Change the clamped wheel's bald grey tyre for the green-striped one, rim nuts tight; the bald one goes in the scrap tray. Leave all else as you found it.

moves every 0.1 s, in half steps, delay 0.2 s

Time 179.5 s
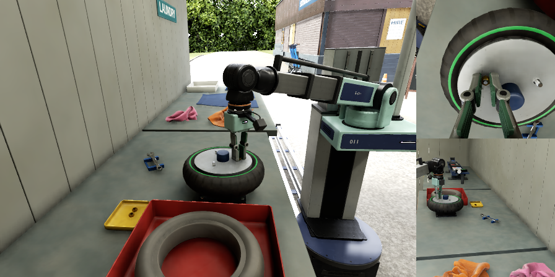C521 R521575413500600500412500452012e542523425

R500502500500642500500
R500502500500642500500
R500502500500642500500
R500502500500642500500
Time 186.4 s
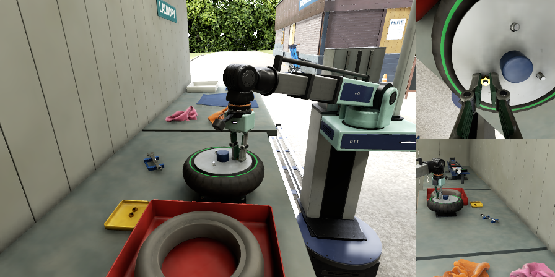C521 R521575413500600500430500572012e542523426

R500498500500642500500
R500498500500640500500
R500498500500640500500
R500498500500642500500
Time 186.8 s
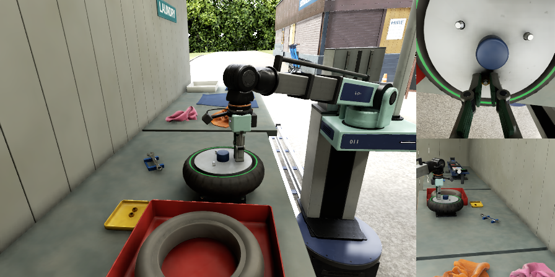C521 R521575413500600500503500600012e542523426

R500498500500642500500
R500498500500642500500
R500498500500642500500
R500498500500642500500
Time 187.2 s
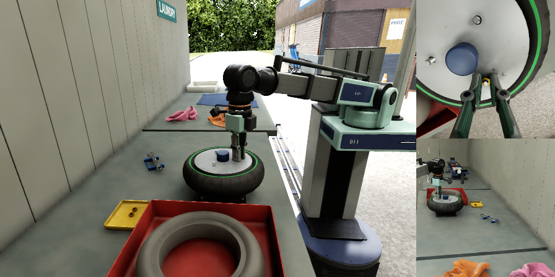C521 R521575413500600500574500568012e542523425

R500498500500642500500
R500498500500642500500
R500498500500642500500
R500498500500634500500
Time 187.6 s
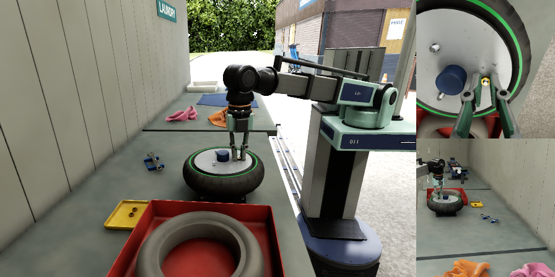C521 R521575413500600500600500504012e542523425

R500498500500596500500
R500498500500554500500
hold
hold
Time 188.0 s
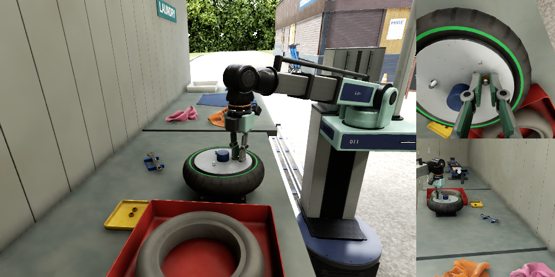C521 R521575413500600500574500433012e542523425

hold
hold
R500498500500498500510
R500498500500496500507
R500498500500494500500
